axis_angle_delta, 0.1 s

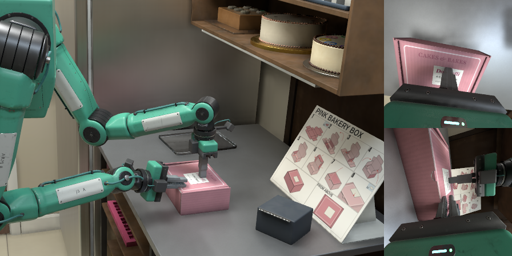R 502 -3 86, 93 29 -22, 21 7 98, 6. L 579 50 87, 1 0 -100, 12 -99 0, 0. Base. Camera 175 -1440 794, 22 91 -34, 97 -22 5

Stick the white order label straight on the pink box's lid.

right position: 0.1 -0.1 -1.1; rotation: -0.28 0.96 -0.02 1.5; gripper: 0.9
left position: -0.4 1.3 -0.1; rotation: 0.66 0.74 -0.08 0.1
base: 0.0 0.0 0.0
